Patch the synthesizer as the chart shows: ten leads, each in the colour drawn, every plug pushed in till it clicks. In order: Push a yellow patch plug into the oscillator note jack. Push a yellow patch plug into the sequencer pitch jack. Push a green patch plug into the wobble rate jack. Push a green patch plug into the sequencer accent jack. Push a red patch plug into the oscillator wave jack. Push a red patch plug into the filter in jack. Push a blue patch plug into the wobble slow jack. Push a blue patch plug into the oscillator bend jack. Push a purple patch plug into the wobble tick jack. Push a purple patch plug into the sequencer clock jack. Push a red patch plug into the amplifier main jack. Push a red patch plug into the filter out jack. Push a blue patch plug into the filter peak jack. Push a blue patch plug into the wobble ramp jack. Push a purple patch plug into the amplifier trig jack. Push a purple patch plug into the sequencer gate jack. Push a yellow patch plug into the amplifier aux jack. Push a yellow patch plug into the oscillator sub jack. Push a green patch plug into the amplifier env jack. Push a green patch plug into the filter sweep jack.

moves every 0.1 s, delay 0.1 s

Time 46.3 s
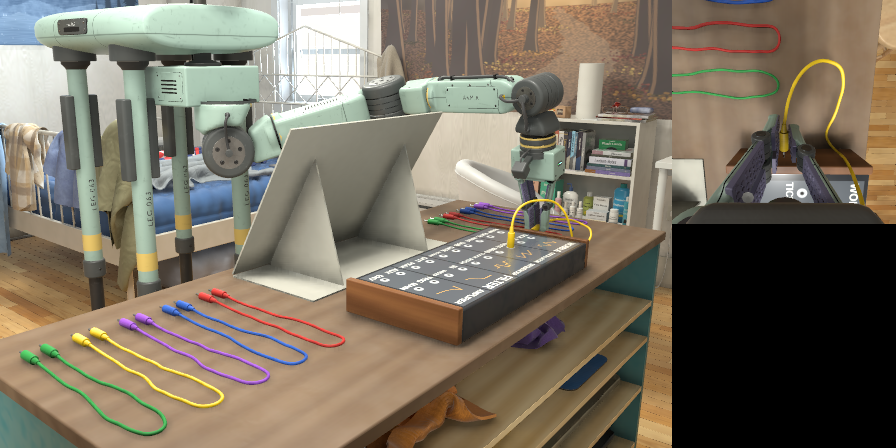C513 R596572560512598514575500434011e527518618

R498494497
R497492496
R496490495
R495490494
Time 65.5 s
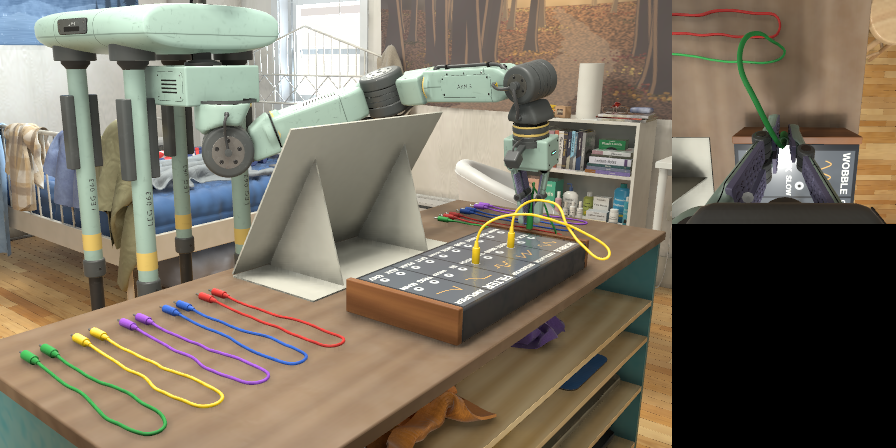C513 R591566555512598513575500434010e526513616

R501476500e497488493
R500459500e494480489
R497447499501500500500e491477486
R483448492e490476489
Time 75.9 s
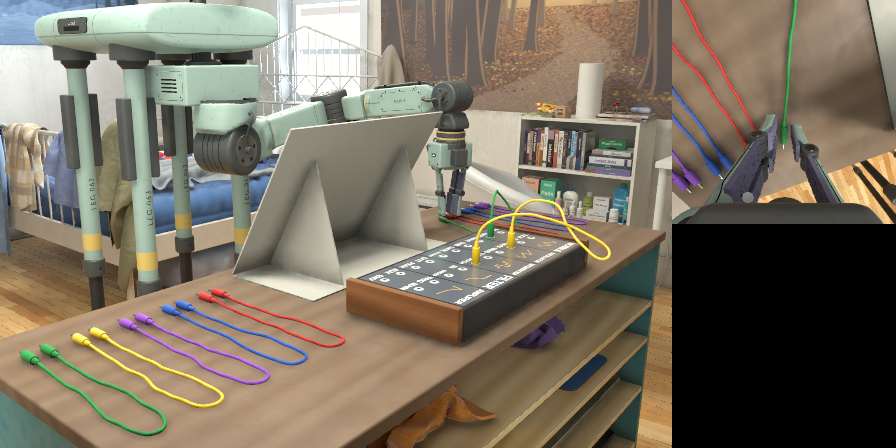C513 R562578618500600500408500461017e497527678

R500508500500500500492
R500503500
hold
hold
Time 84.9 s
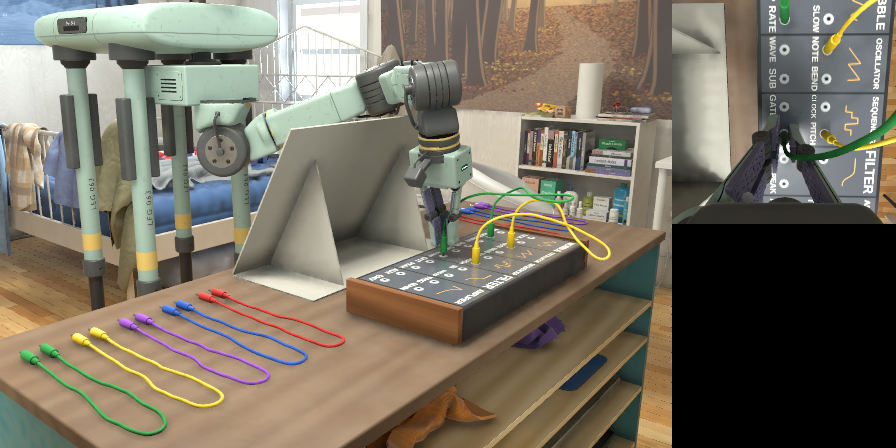C513 R544565514514597518575502434010e524510593

R500508500
R501509500
R501510500
R501511500
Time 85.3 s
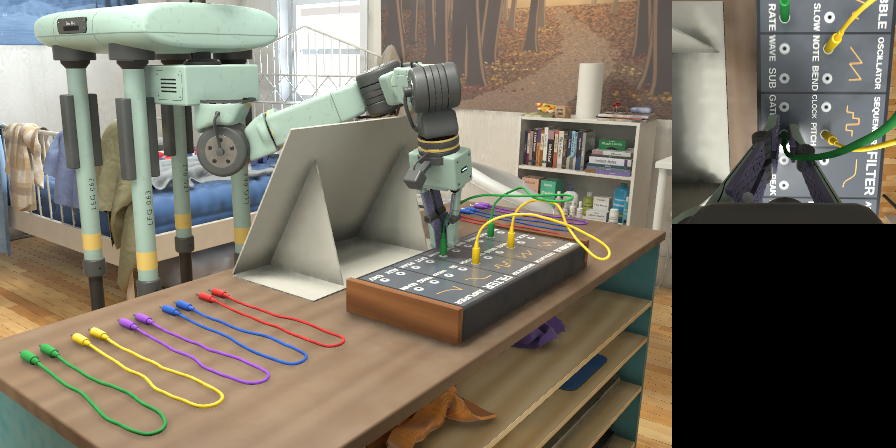C513 R544566514514597518575501434010e524510593

R500509500
R500509500
R500510500
R500511500
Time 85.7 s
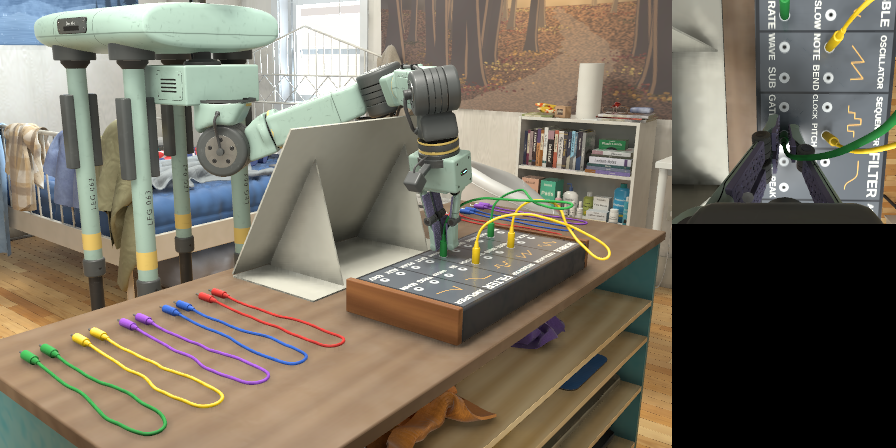C513 R544567514514597517575501434010e524511593

hold
hold
R501512500
hold
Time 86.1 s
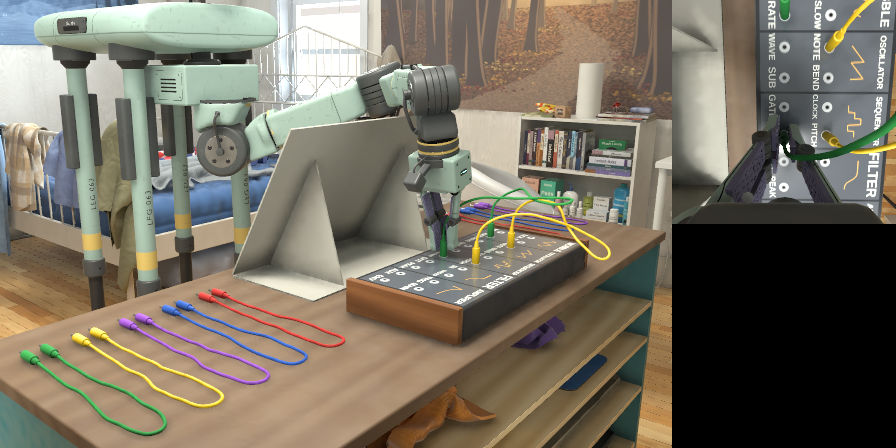C513 R544567514514597517575501434010e524511593

R501503499500500500500
R500505500
R500506500500500500519
hold
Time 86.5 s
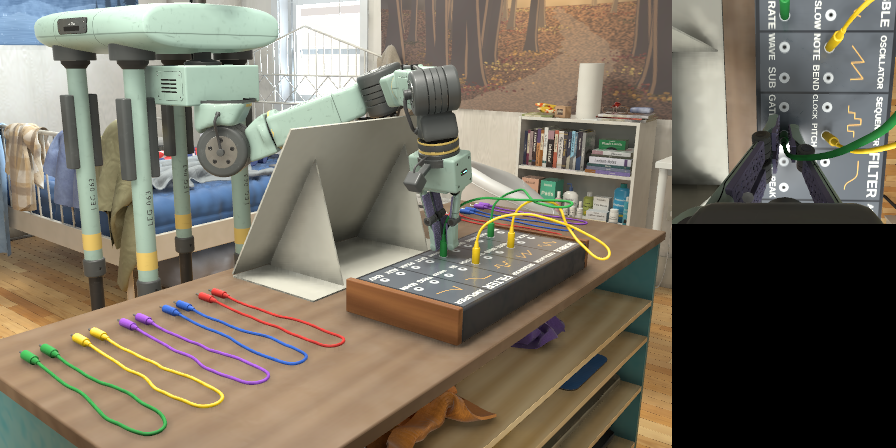C513 R544567514514597517575501434011e524511593

hold
hold
hold
hold
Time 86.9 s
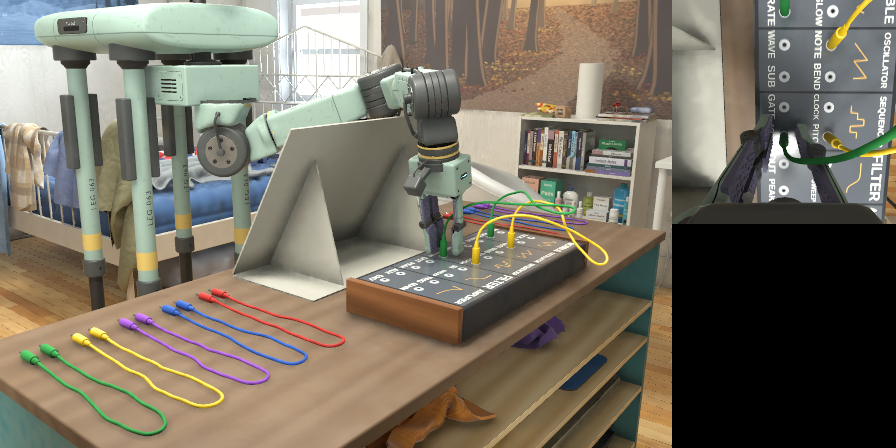C513 R544568514514597518575501434030e525511593

R498497497
R493490492
R490477489
R493460492
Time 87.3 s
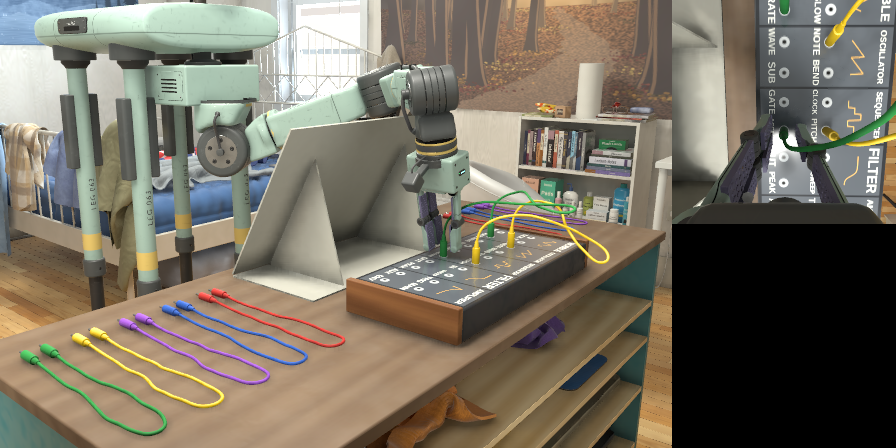C513 R543565512514598518575501434030e524511592

R498448497e488476492
R502443502e487474493
R503448503e487477494
R503461503e490484495
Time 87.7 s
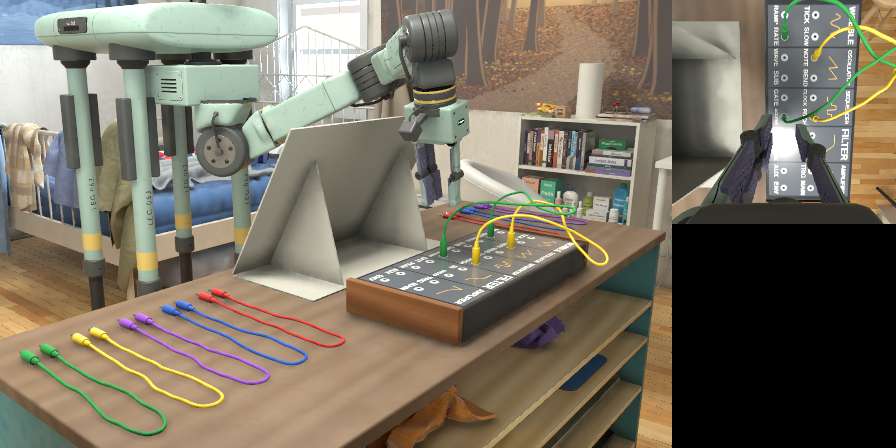C513 R542544512514598517575501434030e520502589

R502476502
hold
hold
R500501500501500500500
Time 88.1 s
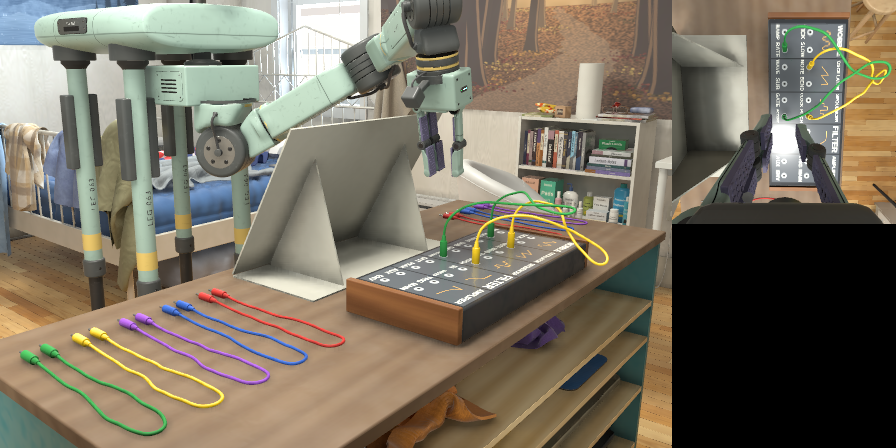C513 R543535512514598517575501434030e517498587

hold
hold
R500494500494502502500
R502488501488505505488
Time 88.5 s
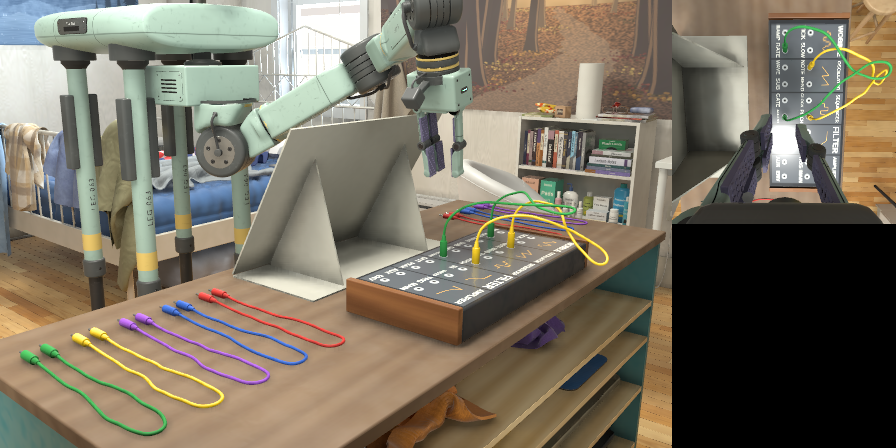C513 R543536512514598518575501434030e517498587

R507480509481511508500
R514478519479516510500
R526484536486520506500e510510549
R536494551495522501500e507509545
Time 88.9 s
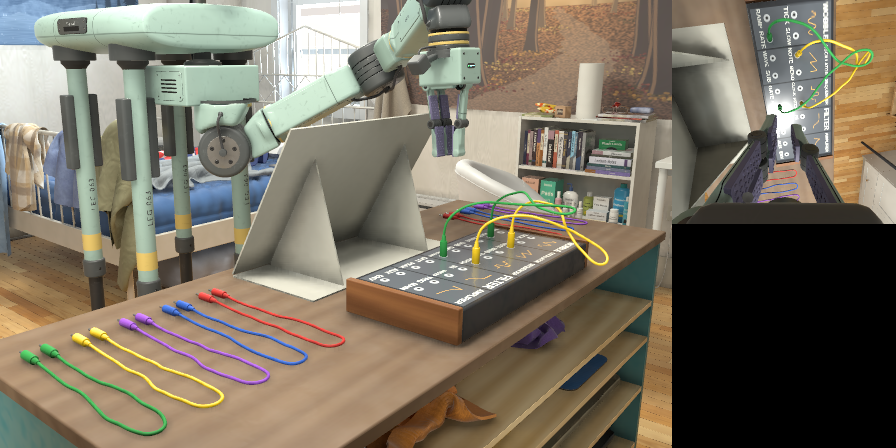C513 R546528517503600491563491423018e520500600

R540501557501523497500e503508540
R542502560502523496500e502510537
R542501561503523496500e500509533
R541501560503522496500e499508530
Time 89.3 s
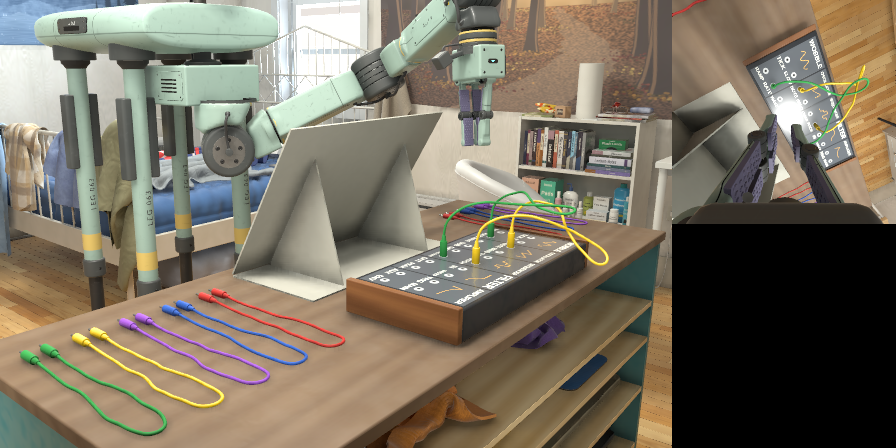C513 R563527541504599490535489407018e522504618

R539503560503523496500e498508529
R536506562503523496500e496509530
R529510564503524497500e495511533
R521515565503525498500e493513537
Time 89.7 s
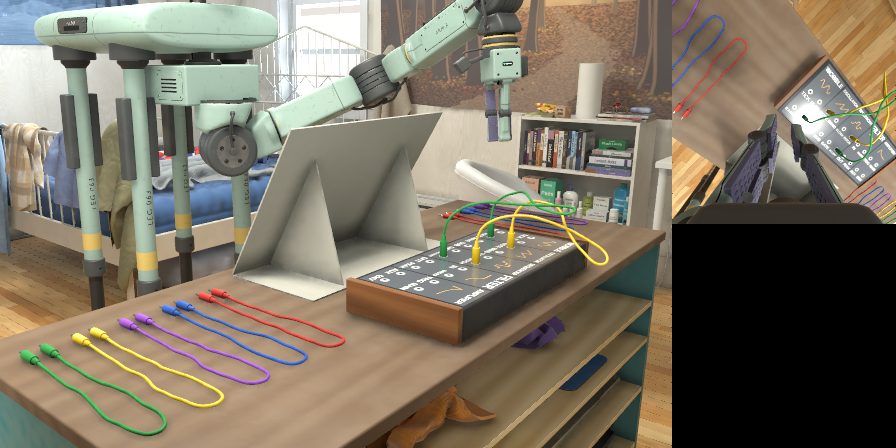C513 R579529566506599491503491400018e522507630

R511521566504525499500e488512543
R502527566504524499500e482508547
R492531564504523501500e477510549
R485534562504522502500e472507548
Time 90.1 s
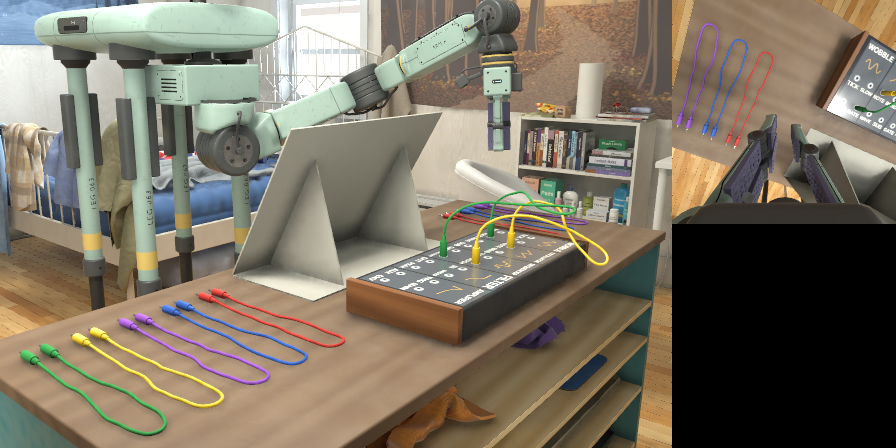C513 R582538593505600494468496405018e517512648

R481535559504522502500e472510545
R481536557504521502500e470508541
R483542549503518502500e471507535
R487544536503512502500e479511525
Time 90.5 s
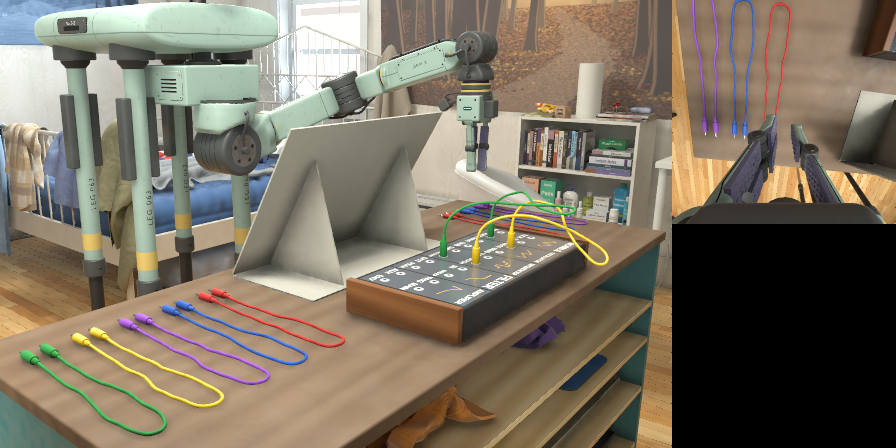C513 R575553617501600498441499419018e505516667

R492539520502507502500e489515516
R497529508501503501500
R499517502
hold
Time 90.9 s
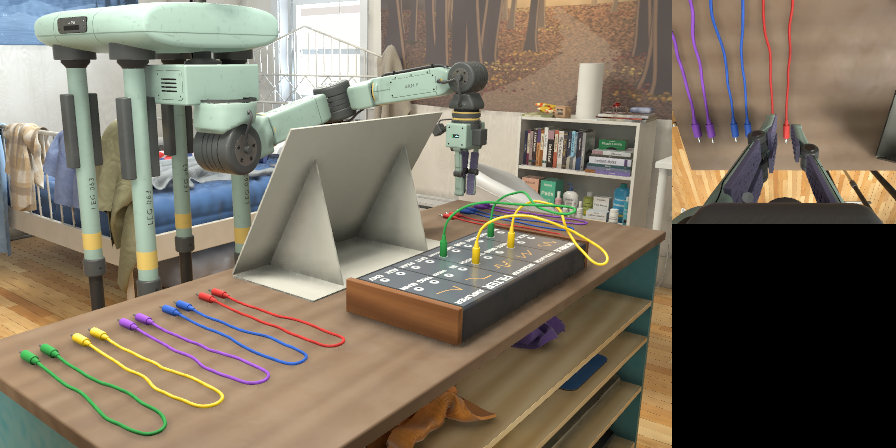C513 R572568624500600500434500425018e499521675

hold
hold
hold
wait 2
R497507501
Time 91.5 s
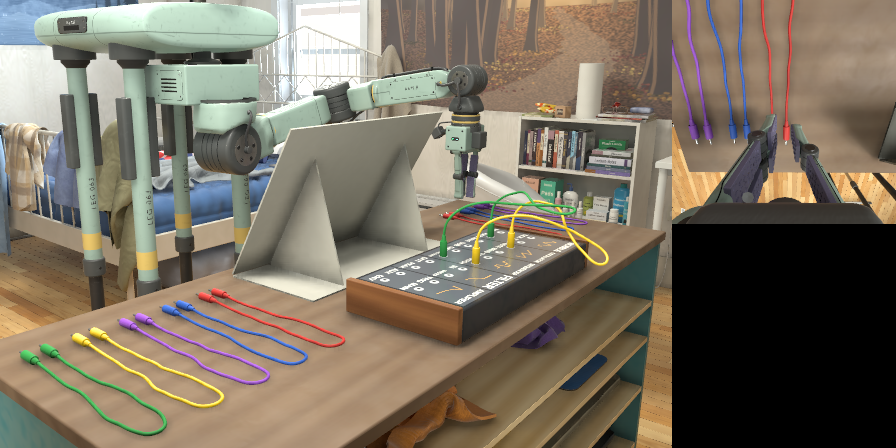C513 R572568624500600500434500425018e499522675

R493514503
R490521504
R491522504
R494522503e492509508
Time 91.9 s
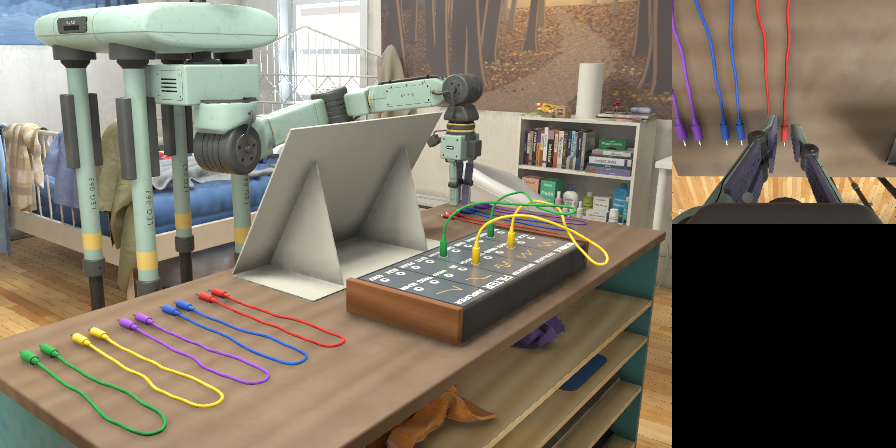C513 R569575626500600500434500425018e497525678

R497520501e495507505
R499514501
R500509500500500500492
R500503501
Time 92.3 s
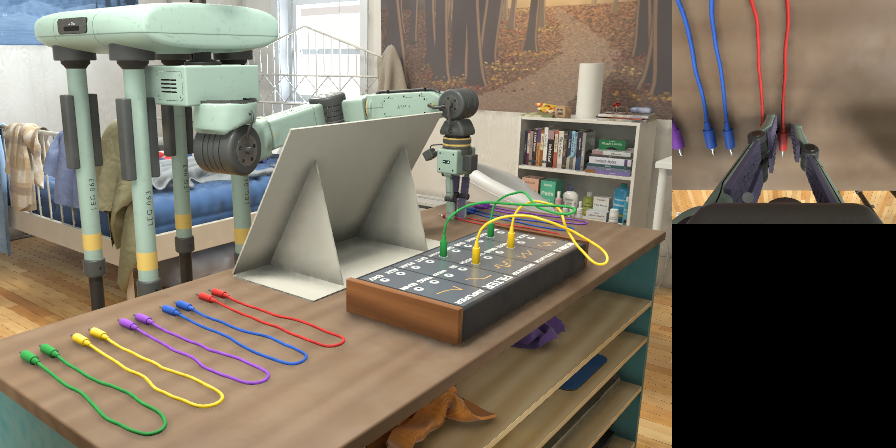C513 R568582626500600500434500425018e496528679

R500501501
hold
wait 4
R500498500
R500488500
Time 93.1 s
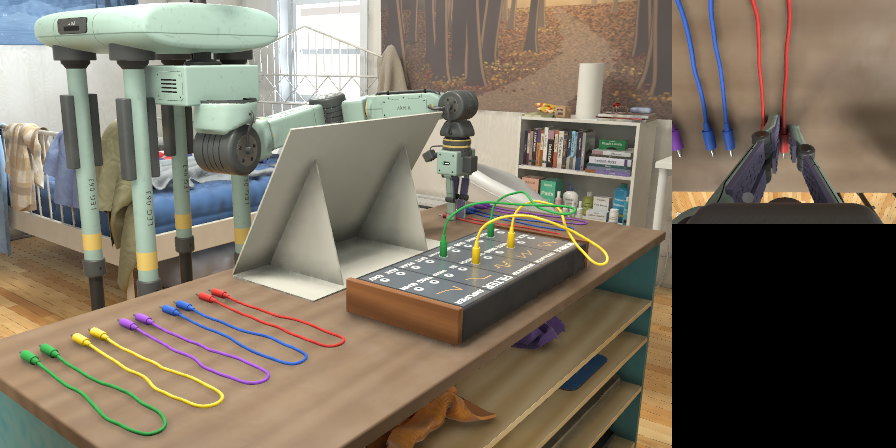C513 R568582626500600500434500425011e495529680

R500476500499497500500
R500458500499489499500e497477497
R501446498499479498500e497469494
R506443489499470497500e503465487
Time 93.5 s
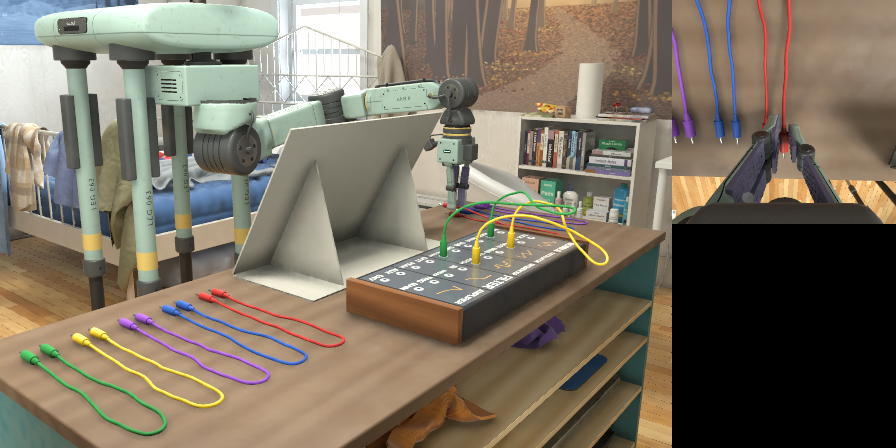C513 R568573626501600499439500421011e495524679

R512450475499464496500e511468479
R521467457500463496500e523472467
R527484444501463496500e532478457
R531493436501464496500e536482449
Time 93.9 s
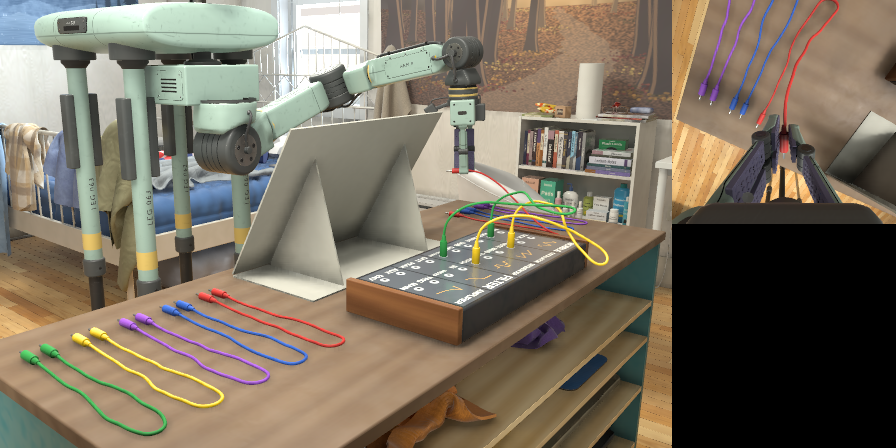C513 R573553617506600500482501402011e499511671

R532495435501464495500e535486444
R532495434501464495500e534489437
R531495436501465495500e530493433
R530495439501466495500e526497430
